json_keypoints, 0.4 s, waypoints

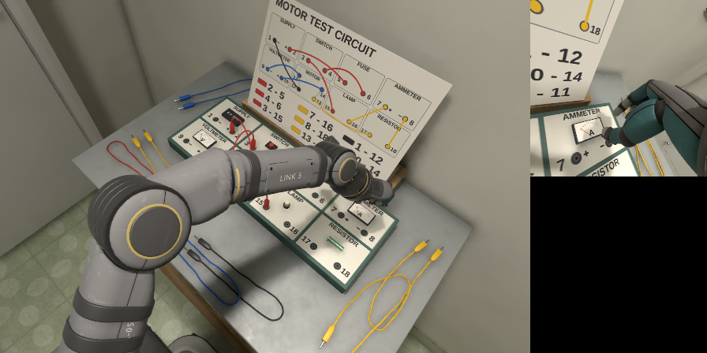R 642 -41 114, 15 5 -99, 61 -79 5, 13, tips 13 22 104, 13 57 105, 5 37 62. Base. Camera 220 -93 744, 42 33 -84, 67 -74 4
{"arm": {"points": [624.1, -47.3, 232.9, 631.9, -27.9, 113.6, 651.8, -53.7, 115.2], "thumb": [12.8, 21.7, 104.2], "index": [12.6, 57.1, 105.2], "middle": [5.2, 36.7, 62.0]}, "base": [0.0, 0.0, 0.000]}

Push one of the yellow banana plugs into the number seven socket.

{"arm": {"points": [597.5, -125.9, 184.5, 654.0, -102.6, 79.9, 659.5, -135.0, 80.8], "thumb": [12.5, 21.3, 104.1], "index": [12.4, 57.4, 105.9], "middle": [4.8, 36.9, 61.3]}, "base": [0.1, 0.0, 0.000]}
